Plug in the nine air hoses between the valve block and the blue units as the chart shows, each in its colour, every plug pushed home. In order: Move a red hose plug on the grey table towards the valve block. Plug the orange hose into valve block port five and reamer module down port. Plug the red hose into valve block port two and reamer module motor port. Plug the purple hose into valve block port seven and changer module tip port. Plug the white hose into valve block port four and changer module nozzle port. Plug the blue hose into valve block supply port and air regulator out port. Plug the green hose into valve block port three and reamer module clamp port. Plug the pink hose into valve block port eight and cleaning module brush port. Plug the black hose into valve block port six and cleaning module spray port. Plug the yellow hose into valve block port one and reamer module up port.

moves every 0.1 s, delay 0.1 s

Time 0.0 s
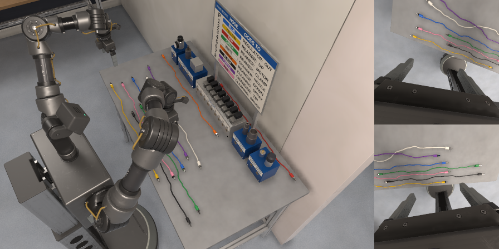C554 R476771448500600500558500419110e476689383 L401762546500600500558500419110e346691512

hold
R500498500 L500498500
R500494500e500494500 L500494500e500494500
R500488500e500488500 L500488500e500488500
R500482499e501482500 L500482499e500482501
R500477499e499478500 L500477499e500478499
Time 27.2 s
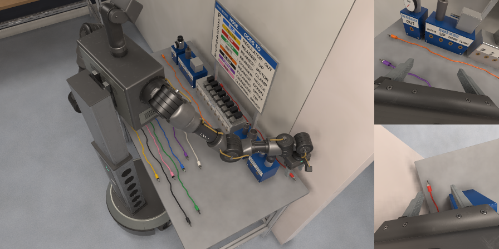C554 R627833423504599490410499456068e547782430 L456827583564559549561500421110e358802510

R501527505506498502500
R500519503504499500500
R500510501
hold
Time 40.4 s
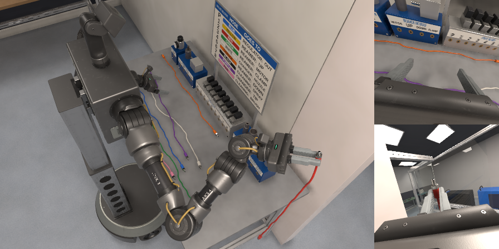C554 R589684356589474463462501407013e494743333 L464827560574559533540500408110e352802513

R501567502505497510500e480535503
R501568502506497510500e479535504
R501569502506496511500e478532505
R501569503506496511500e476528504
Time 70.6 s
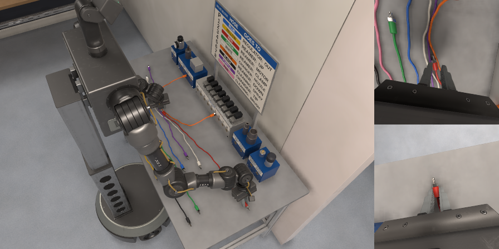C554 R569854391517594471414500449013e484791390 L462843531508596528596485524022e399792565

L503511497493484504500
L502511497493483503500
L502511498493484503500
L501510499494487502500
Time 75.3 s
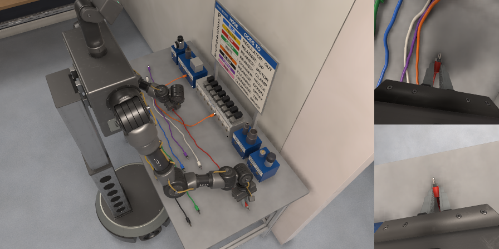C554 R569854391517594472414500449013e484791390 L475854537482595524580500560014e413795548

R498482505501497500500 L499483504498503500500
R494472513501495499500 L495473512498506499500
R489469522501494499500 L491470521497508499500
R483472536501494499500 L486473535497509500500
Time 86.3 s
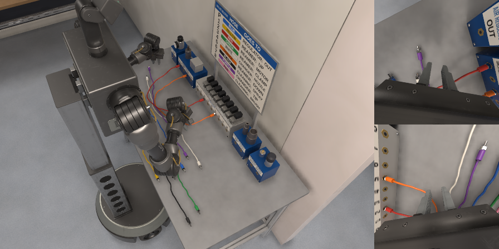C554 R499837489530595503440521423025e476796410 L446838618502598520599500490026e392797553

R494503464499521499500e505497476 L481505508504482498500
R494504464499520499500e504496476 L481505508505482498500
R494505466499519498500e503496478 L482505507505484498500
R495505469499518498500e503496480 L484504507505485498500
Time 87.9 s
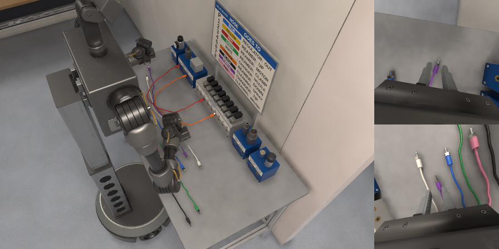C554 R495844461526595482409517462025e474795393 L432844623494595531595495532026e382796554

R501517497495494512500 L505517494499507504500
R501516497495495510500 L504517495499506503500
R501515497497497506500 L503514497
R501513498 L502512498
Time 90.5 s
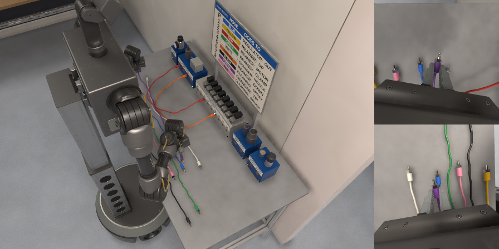C554 R489841443514596476415499448013e463793382 L416841599500596529599495516014e360794533

R502494457498497500500 L482495447499503498500
R509495456499497500500 L496495448499503498500
R513495456499497499500 L505495452499504497500
R516496460499496499500 L512496454498505496500
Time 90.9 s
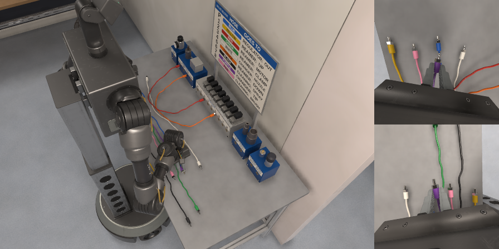C554 R491840428515596475417499444013e460788370 L412839581503596529599492513014e343786533

R519496461498494499500 L519496453497506495500
R521496462497492499500 L523496452496508495500
R524497468497489498500 L529496449495511493500e528493555
R525497474497486497500 L534497446494514491500e539503543
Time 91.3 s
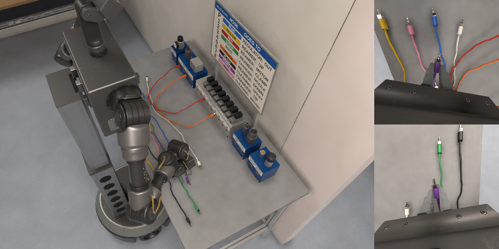C554 R500838411520595474424498435013e456780356 L421837561515596525599484502014e340773570

R524498486497484497500 L537498452494516490500e541511526
R522498498497482497500 L540501455493517491500e542517511
R520499510498481498500 L543502462494518492500e537519500
R519499517499481498500 L545502467495518492500e527524481
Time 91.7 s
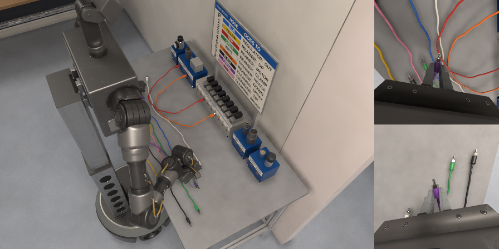C554 R508837408528593476439498421013e458777353 L435836545529595514595473484014e353777578

R515500518500485499500 L538501476496514494500e516530459
R510499515500489499500 L528500484498510496500e513528453
R507500513500491499500 L521500488499508498500e516521464
R508500512500491499500 L520501488499508498500e520515479
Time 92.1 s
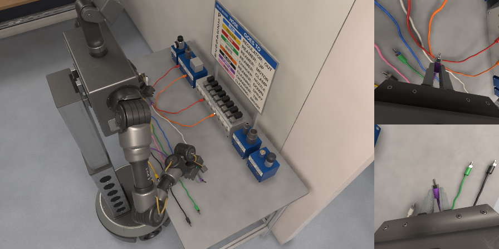C554 R514837415535592482457498410013e463779355 L450836535538592503587465467014e363789562

R509500515501490500500 L526501487499508498500e527512488
R513500522501487500500 L537501481499511498500e540514489
R517500528502483500500 L547500473499514497500e552514487
R521500531502481501500 L552500470499515497500e556512486
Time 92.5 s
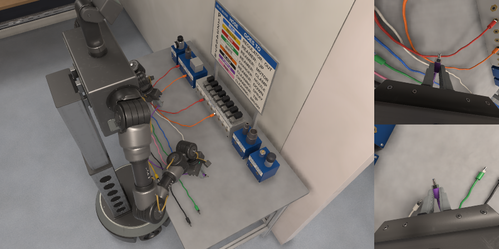C554 R520837424537592490475499403013e461784362 L464836527542591496580461455014e379794557

R519501531503482501500 L552501469500515498500e555508488
R520499531502482501500 L551500470502514498500e555503490
R519499531502482502500 L551500471503513498500e554499492
R519500531502483503500 L552500471503512498500e554495494
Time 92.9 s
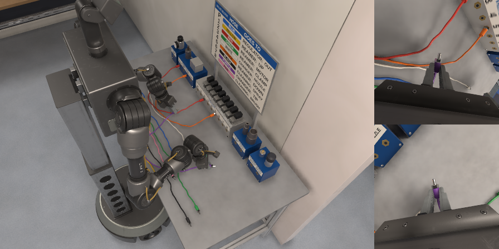C554 R527837437535593503501503400013e447796388 L485837515542590489568461439014e401796553

R520500530502484503500 L552500471503512498500e554491495
R520500530502484503500 L552500470503512498500e556487495
R520500530502484504500 L552500471504511498500e555484493
R520501531502484504500 L552500472504510498500e554481491
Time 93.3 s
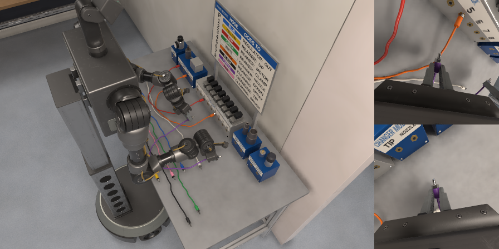C554 R535837449529595513523506403013e448800415 L507837503542590487556463426014e424792551

R520502531501485504500 L551502474504510498500e553479489
R522504529501487503500 L550504478503509498500
R523507526501489503500 L546507485502507498500
R523510522501492502500 L539510494502504498500
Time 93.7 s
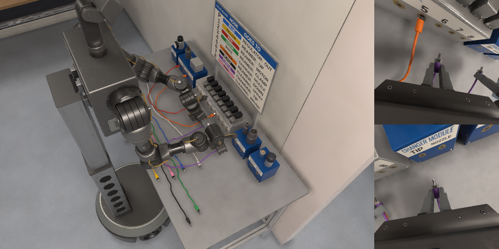C554 R544839461521596519541509409013e459798429 L527839494542590486546465418014e444783545

R521511517500495501500 L531511501501503499500
R517510511 L521510505
R512507507500499500500 L513508505500500499500
L505505504
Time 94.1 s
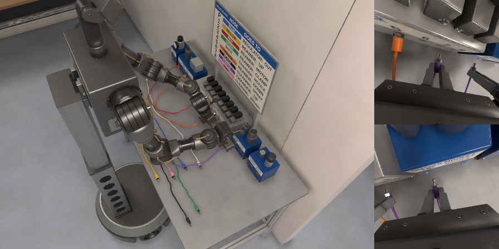C554 R552844466519596520545510411013e468797431 L537843495543589486543466416014e451778542

hold
R499500500
hold
R500500500 L500500500
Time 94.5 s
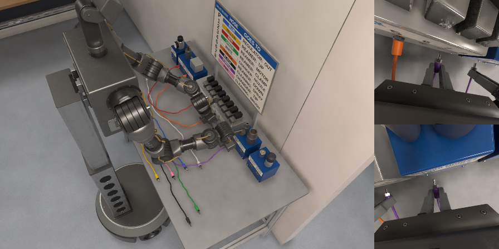C554 R552844467519596520546510412013e468797431 L537844496543589486543466416014e451778543

R502500500 L502499501
R504499502 L503499502
R505499503 L504498502
R505499503 L505499503
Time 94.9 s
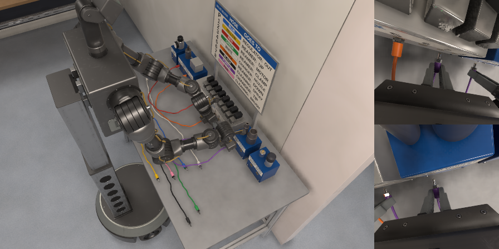C554 R553844467519596520545510411013e469796432 L538843496543589486543466416014e452777542

R505499503 L506499503
R505500503 L506500504
R505500503 L506499503
R506500502 L506499503
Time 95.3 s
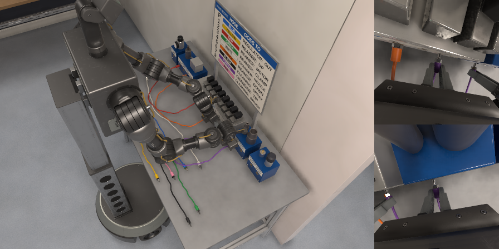C554 R555844468519596520545510411013e472796432 L540844497543589486543466416014e454776542

R506499503 L507498504
R507499503 L507498504
R507499503 L508498504
R508499503 L509498505
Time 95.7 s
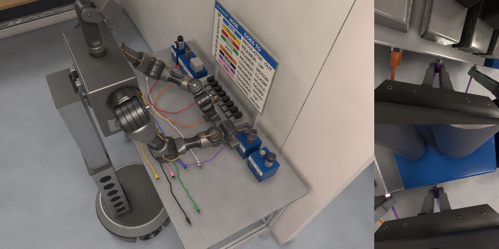C554 R557844469518596520546510412013e474795433 L541844498542590485543466416014e455775541

R508499504 L510498505
R510499504 L512498506
R511500505 L512499506
R512500505 L512498506
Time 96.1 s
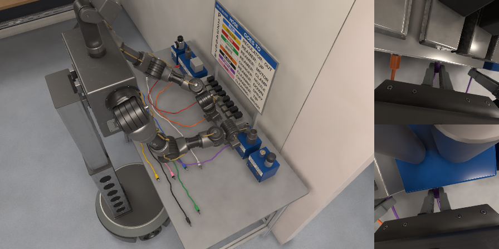C554 R558844470517596520545510411013e476795433 L543844498541590485543466416014e457773540

R510500505 L513498507
hold
hold
hold
R505500502 L507499504e500498505
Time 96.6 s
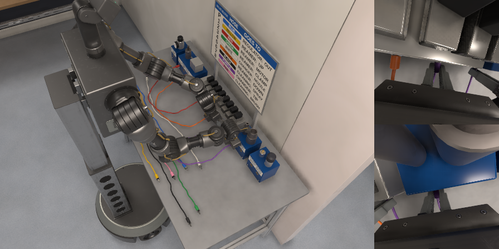C554 R558844470517597520545510411013e477794433 L543844498541590485543467416014e457773540

R501500500 L502499501e496502506
R498500499 L499499499
R496499498 L496498499
L496498499
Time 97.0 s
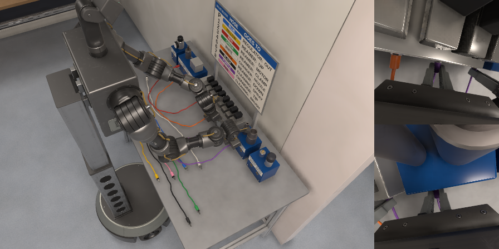C554 R558844470519596520545510411013e474795433 L543844498543589486543466416014e456774542

hold
R497499498 L496498499
hold
L496498498
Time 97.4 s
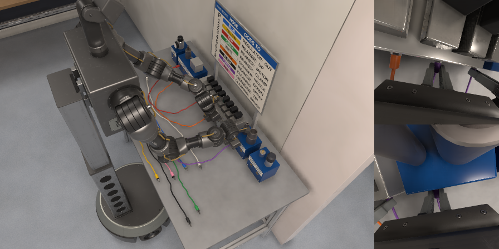C554 R558844470519596521546510412013e474795433 L543844498543589486543466417014e455774542

R498498500500500500500 L498499500
hold
hold
hold
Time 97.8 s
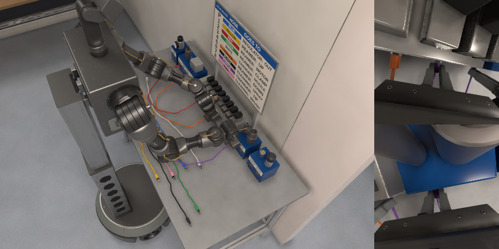C554 R558844470519596521546510412013e474795433 L543844498543589486543466417014e455774542

R499499500 L499499500
hold
hold
hold
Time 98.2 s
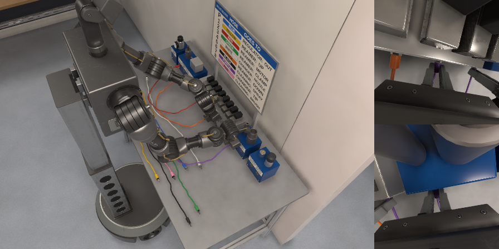C554 R558844470519596521545510412013e475795433 L543844498543589486543466416014e456774542

R500500500 L500500500
hold
hold
hold
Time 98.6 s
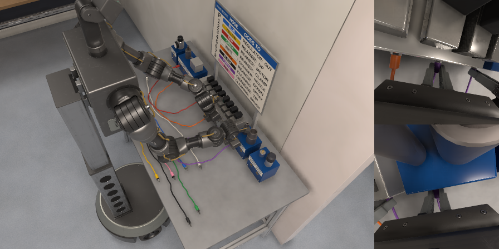C554 R558844470519596521546510412013e475795433 L543844498543589486543466416014e456774541

R500500500500500500514 L500500500500500500515
R500500500500500500509 L500500500500500500509
hold
hold
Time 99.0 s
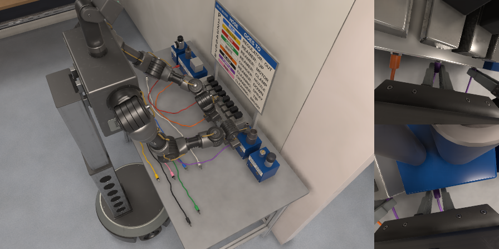C554 R558844470519596521546510412025e475795433 L543844498543589486543466416017e456774541

hold
hold
R499498500 L499498500
R496493498 L494492500
R493487495500501501500 L487484500500499500500
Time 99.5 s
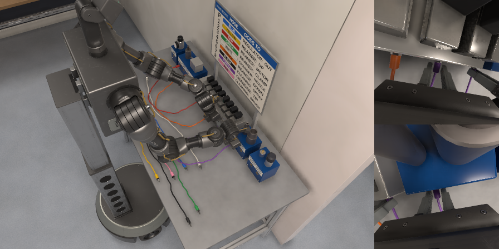C554 R558844470519596521546510412022e475795433 L543844498543589486543466416023e456774542

R491482493499504501500 L478478497501495499500
R489481493499508501500 L469477495502490498500
R486485492498513500500 L459484503504485498500
R484489490498516501500 L453492517504482498500
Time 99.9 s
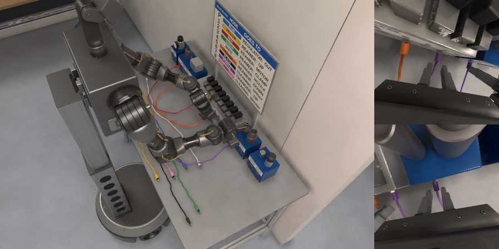C554 R555837467520596518539510408022e471796430 L533835497546588491550466420023e445782546

R482495489498518501500 L452499532505480499500e462517525
R481497491498518501503 L455502541505479499503
R480501492498518501500 L458503547505479499500
R481502491499518501500 L458503548505479500500
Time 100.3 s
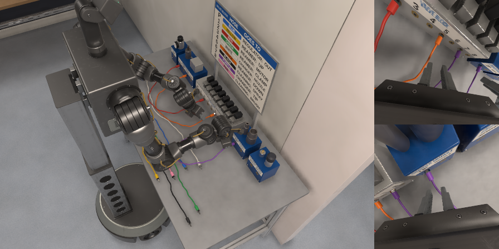C554 R547834463522597510515507401022e468798419 L514834510547587510569470435023e430787557

R481503491499519501500 L457503547504480501500
R481503491500518501500 L457503547504480501500
R481503491500518501500 L457503547504480502500
R481503491500518501500 L457503548503480503500
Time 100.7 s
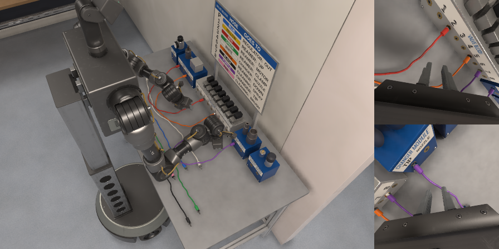C554 R540835460523597504492506401025e468798411 L499835527542587525584473452026e419788565

R482503492500518500500 L457503547502481503500e461503513
R482504492500518500500 L457503548502481504500e459503511
R482504492501518500500 L457503547501481504500
R482504492501518499500 L458503546500481505500
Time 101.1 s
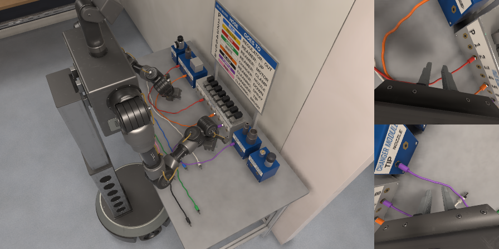C554 R533837456523597498466506406025e468797402 L481836546530588538594478476026e403789571

R483504492501518499500 L458502546499482505500
R483504492501518499500 L458502546498482505500
R483504492501518499500 L458503545497483504500
R483504492500518498500 L459503545497483504500
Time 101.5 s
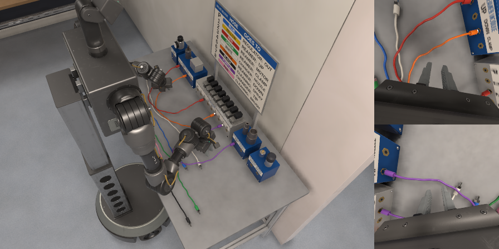C554 R525839453523597493441508420025e471795392 L462837567512590541599485504026e381790570

R483504493500518498500 L460502545496483504500
R484504493500518498500 L460502545495483504500e471505471
R486504493501517498500 L461504542495484503500e479506469
R487503494501515498500 L464506539496485503500e488506472
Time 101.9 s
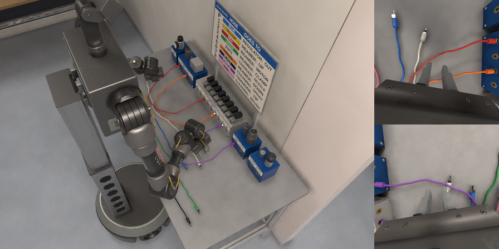C554 R518840450524596487423510437025e475792386 L445838585497593536596492528026e368792559

R488503495500512498500 L470507533496487502500e496506478
R491503496499510499500 L475508527497489502500e500505483
R492503496500508499500 L482508520498493501500e501503490
R493502497500505500500 L489507514499496501500
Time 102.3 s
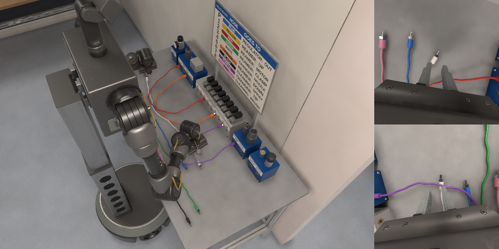C554 R514841448524596483414513451025e478791384 L433841597489595529590497544026e368794551

R495501498500502500500 L494504508
R498500499500501500500
hold
R500500500
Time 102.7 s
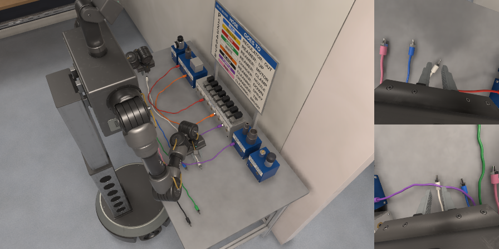C554 R512842447524595482412513454025e478791383 L431842600488595528588497547026e368794550

hold
R500501502 L500501500500501500500
R499502504499501502500 L501503499500504500500
R499505506499503503500 L502506497499508500500
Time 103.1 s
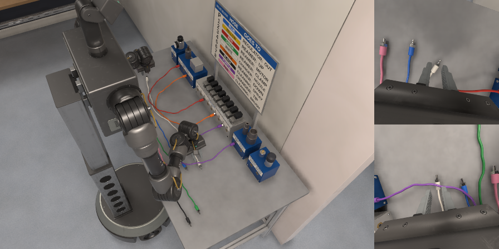C554 R512842448523596482412512454025e477791384 L431843600489595529590497544026e367794550

R499509508498505504500 L503510496499513501500
R499513508497506505500 L503512496500515501500
R499515506497507506500 L503513496500516501500
R499515503498506506500 L502513496500516501500
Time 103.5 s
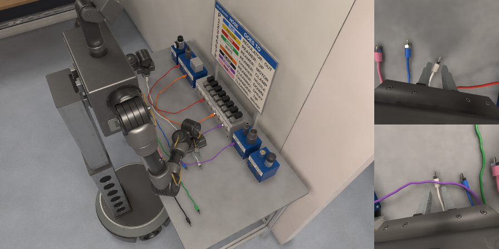C554 R512847450514596477408504461025e475794392 L432847598493595530597499526026e366794548

R499514501499505504500 L502512497500515501500
R499512500499503502500 L501510498500511500500
R500510500 L501511498500506500500
R501508501 L501511498
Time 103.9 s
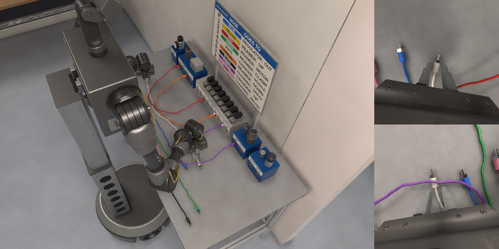C554 R511852451509596475406500466025e473795396 L433852597497595530599500510026e365794547

R500506501 L501509499
R500504501 L501505500
hold
hold
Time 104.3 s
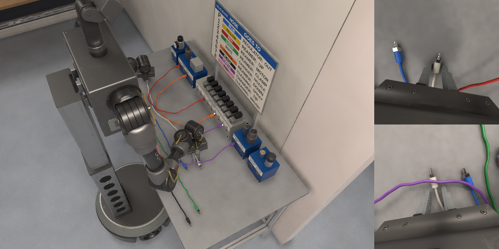C554 R512854451509596475406500466025e472796397 L433855597497595531599500510026e365794548

hold
R502500495
R503500490
R504500487
R504500488
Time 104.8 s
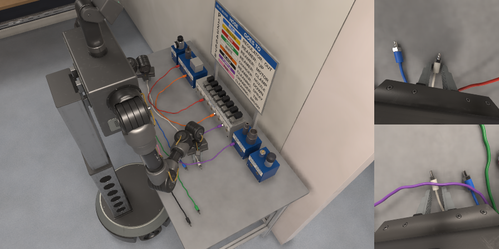C554 R512854449509596475406500466025e472796396 L433855597497595531599500510026e365794548

R503501492
R501502497
hold
R500501500500500500474 L500501500500500500474
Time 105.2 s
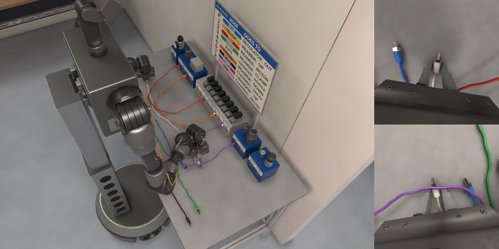C554 R513854446509596475406500466025e470795393 L433855597497595531599500510026e365794548

hold
hold
hold
hold
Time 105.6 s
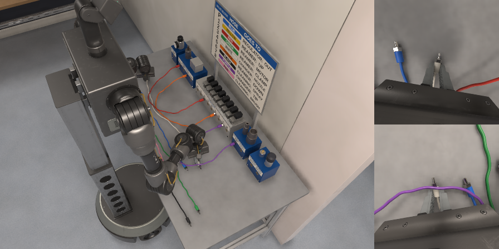C554 R513854446509596475406500466013e470795393 L433855597497595531599500510014e364794548

hold
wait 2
R497500508 L500494500
R494496516500499500500 L498486498499501500500
R491485521500498500500 L494476494
